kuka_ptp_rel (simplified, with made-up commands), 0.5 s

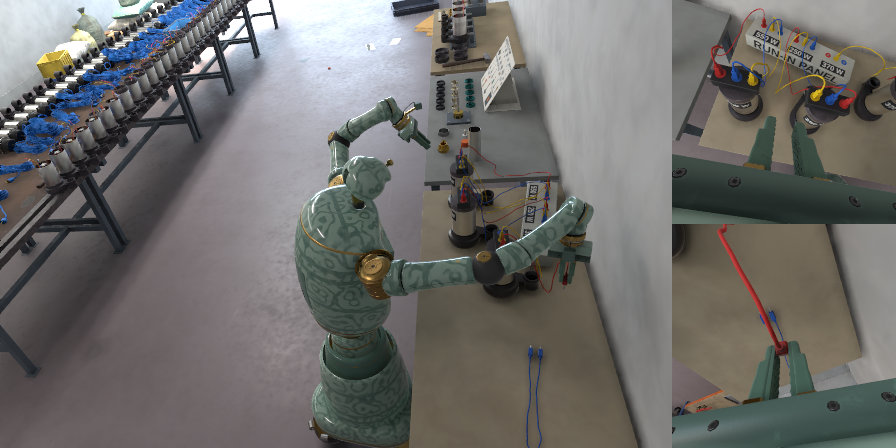R joints 116 32 -94 49 147 -147 21, 614 -369 267, -15 -19 -97, 80 -61 0, 12. L joints 132 83 -79 121 133 -103 55, 455 346 388, 60 -22 -77, -34 -94 1, 20. Torso joints 246. Base. Camera -88 -1345 1428, 6 79 -61, 96 -21 -17

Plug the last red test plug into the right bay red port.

R: PTP_REL {A1 0.09, A2 0.13, A3 0.01, A4 0.17, A5 0.18, A6 0.15, A7 0.29}
R: GRIP(0.0)
